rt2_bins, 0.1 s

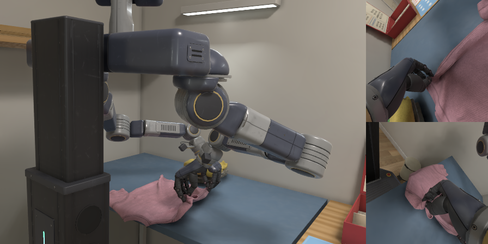R 315 -7 70, 2 -3 -100, -36 93 -3, 0, tips 12 49 120, 21 53 125, 3 58 126, -13 50 122, -28 51 109. L 553 60 28, 5 9 -100, -10 99 8, 0, tips 20 -49 121, 29 -58 126, 4 -51 123, -12 -49 122, -27 -51 110. Base. Camera -482 -603 484, 78 61 -16, 62 -78 4

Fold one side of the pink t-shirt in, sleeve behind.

0 128 134 131 125 126 122 255 128 128 128 128 128 128 128 128 128 128 128 128 128 128 128 128 129 130 126 129 130 255 128 128 128 128 128 128 128 128 128 128 128 128 128 128 128 128 128 128
